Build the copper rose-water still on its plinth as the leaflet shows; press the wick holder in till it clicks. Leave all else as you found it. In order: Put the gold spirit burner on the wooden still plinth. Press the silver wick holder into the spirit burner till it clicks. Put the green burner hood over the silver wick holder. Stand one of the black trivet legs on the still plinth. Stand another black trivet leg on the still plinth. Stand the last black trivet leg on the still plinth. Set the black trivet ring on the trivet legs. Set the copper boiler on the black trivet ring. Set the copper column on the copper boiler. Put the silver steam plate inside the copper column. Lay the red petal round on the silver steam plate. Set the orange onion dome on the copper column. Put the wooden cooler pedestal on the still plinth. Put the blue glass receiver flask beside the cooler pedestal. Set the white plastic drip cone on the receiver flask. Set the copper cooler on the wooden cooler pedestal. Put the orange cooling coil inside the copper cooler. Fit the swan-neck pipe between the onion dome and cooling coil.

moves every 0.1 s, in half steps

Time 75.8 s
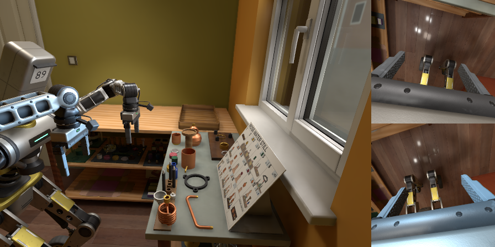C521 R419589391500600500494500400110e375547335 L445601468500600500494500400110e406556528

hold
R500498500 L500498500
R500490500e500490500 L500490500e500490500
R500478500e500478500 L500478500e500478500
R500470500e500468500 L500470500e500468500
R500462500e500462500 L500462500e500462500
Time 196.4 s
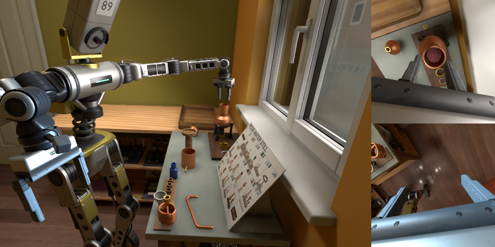C521 R439580341519598493466500406110e359544339 L562574555510598515583500445047e486530556

L429498527504500498495
L418538534
L421564530501500498500
L423578527504500498500
L427580526504500498500
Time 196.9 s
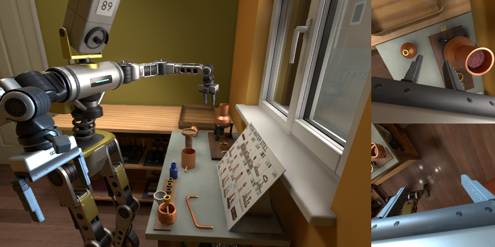C521 R439580341519598493466500406110e359544339 L541588562512597519583500444042e467534574

L429580527
L432580527501500498500
L433582525504500498500
L437582523
L453576516501500498500
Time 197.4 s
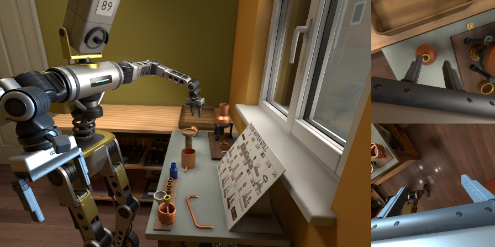C521 R439580341519598493466500406110e359544339 L523610569514597521583500445042e452533581

L471564510
L486536504
hold
L500500500
hold
L502504501
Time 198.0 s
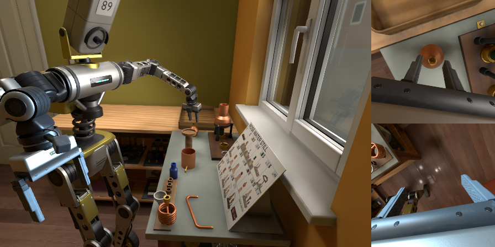C521 R439580341519598493466500406110e359544339 L520617570514597521583500445042e451533582

L502518501
L500532500
L500534500501498498500
L500528500
L500516500500500500500
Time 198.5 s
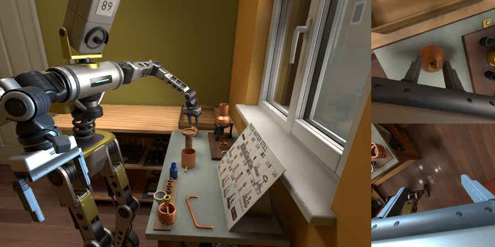C521 R439580341519598493466500406110e359544339 L520624570515596522584500445042e454535580

hold
hold
L500500500500500500460
L500500500500500500460
L500500500500500500463
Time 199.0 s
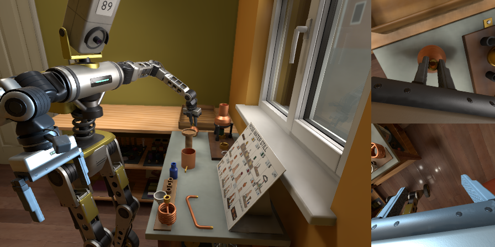C521 R439580341519598493466500406110e359544339 L520624570515597522584500445020e454535580

hold
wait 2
L507474504
L516448508
L534428518
L550420528
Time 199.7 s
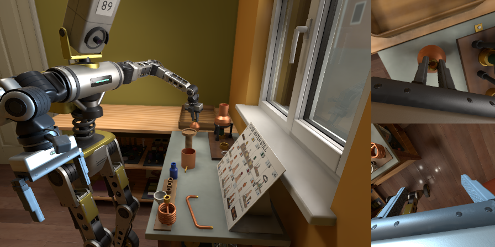C521 R439580341519598493466500406110e359544339 L524615572514597522584500445020e453534581

L559416533
L563418534
L566418533
L565416528
L563412515
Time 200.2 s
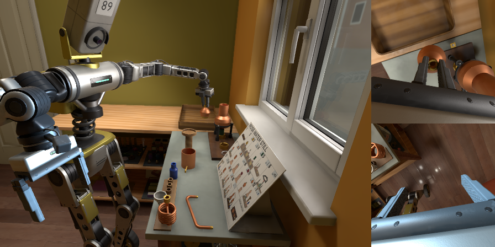C521 R439580341519598493466500406110e359544339 L541592581514597521584500445020e461535577

L561410501
L557410485
Re500502500 L549410468e556476458
L541412453
L537414442
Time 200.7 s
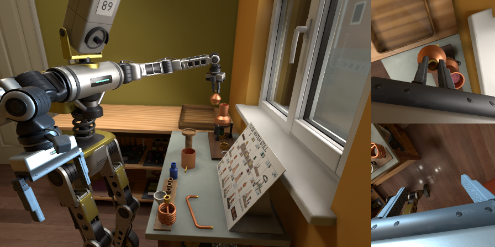C521 R439580341519598493466500406110e359544339 L555568576514597521584500445020e477530566

L533422431
L530432426
L528466425
L526506431
L516534459
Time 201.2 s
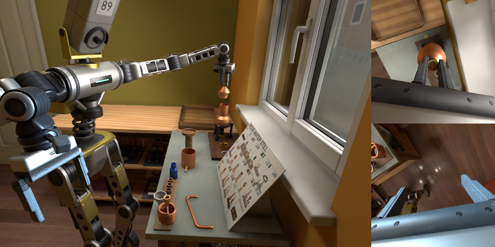C521 R439580341519598493466500406110e359544339 L564556557514597522584500445020e488525554

L506544484
L498530499
hold
hold
hold
